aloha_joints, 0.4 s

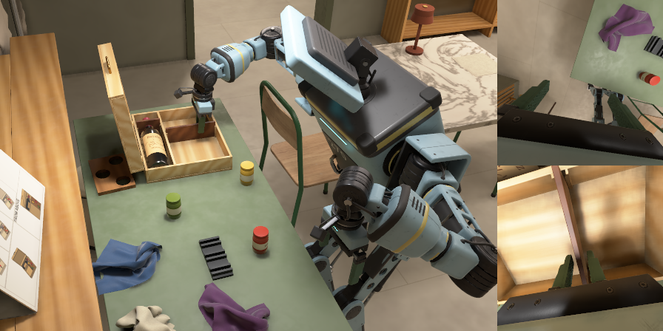R joints 128 96 -109 113 84 -77 25, 380 -525 58, 9 0 -100, -13 -99 -1, 26. L joints 128 72 -70 115 106 -115 47, 400 381 284, 0 0 -100, 0 -100 0, 110. Torso joints 389. Base. Camera 958 1020 1192, -35 -70 -62, -90 43 3
[2.241, 1.265, -1.220, 2.003, 1.858, -2.009, 0.813, 1.00, 2.242, 1.680, -1.905, 1.970, 1.463, -1.346, 0.436, 0.24, 0.389, 0.000, 0.000, 0.000]

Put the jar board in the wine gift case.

[2.240, 1.265, -1.220, 2.003, 1.858, -2.009, 0.813, 1.00, 2.257, 1.685, -1.864, 1.974, 1.482, -1.396, 0.431, 0.24, 0.389, 0.000, 0.000, 0.000]
